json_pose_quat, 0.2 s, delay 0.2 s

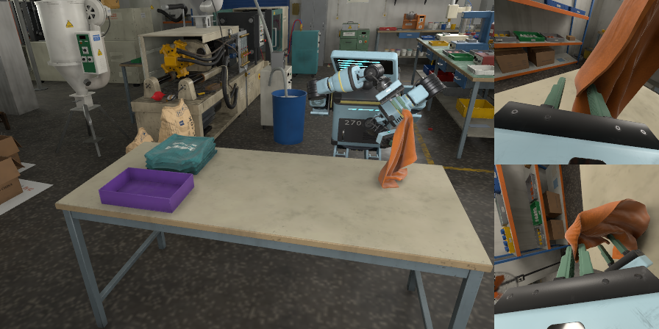R 585 137 338, 30 65 -70, 11 -75 -65, 10. L 573 171 160, 70 68 -22, 70 -72 0, 41. Base. Camera 2165 -114 788, -87 -25 -43, -26 96 -3
{"right": {"position": [0.585, 0.137, 0.338], "rotation": [0.352, -0.922, 0.000, -0.162], "gripper": 0.010}, "left": {"position": [0.573, 0.171, 0.160], "rotation": [0.235, -0.722, -0.294, -0.580], "gripper": 0.041}, "base": [0.000, 0.000, 0.000]}

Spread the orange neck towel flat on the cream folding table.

{"right": {"rotation": [0.353, -0.921, -0.001, -0.163], "gripper": 0.007}, "left": {"position": [0.569, 0.175, 0.161], "gripper": 0.038}}
